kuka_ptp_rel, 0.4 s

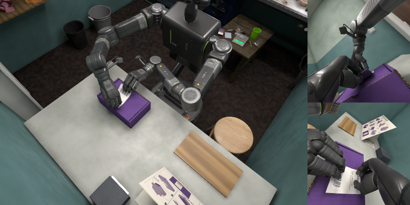R joints 93 19 -62 69 91 -78 -26, 600 -18 951, 1 1 -100, 29 96 1, 18, tips 15 33 123, 21 66 124, 4 66 124, -12 69 122, -27 72 109. L joints 91 13 -99 119 -15 -110 95, 523 -26 963, 84 2 -54, -53 -1 -84, 0, tips 16 -39 124, 20 -53 124, 5 -53 125, -12 -48 120, -28 -51 109. Torso joints 190. Base. Camera 865 449 1804, -39 -32 -86, -67 75 2

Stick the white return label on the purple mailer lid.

R: GRIP(30.8)
R: SET_thumb({thumb_x 0.1, thumb_y -9.1, thumb_z 2.1})
R: SET_index({index_x 0.5, index_y 4.8, index_z 1.0})
R: SET_middle({middle_x 0.0, middle_y 3.3, middle_z 0.5})
L: GRIP(18.3)
L: SET_thumb({thumb_x -0.4, thumb_y 11.7, thumb_z 0.2})
L: SET_index({index_x 0.5, index_y -7.9, index_z 0.9})
L: SET_middle({middle_x -0.5, middle_y -10.4, middle_z 0.1})
L: SET_ring({ring_x 0.0, ring_y -12.2, ring_z 0.9})
L: SET_little({little_x 0.0, little_y -9.3, little_z -0.1})
